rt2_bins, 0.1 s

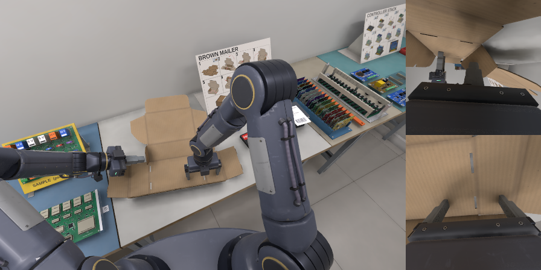R 404 -76 815, 0 0 -100, 1 -100 0, 110. L 488 163 864, 23 -83 -51, 96 27 0, 0. Base. Head -10 52. Camera 44 -12 1543, 61 -11 -79, -17 -98 0

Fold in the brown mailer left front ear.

0 128 128 128 128 128 128 0 128 130 128 128 129 127 255 128 128 128 128 128
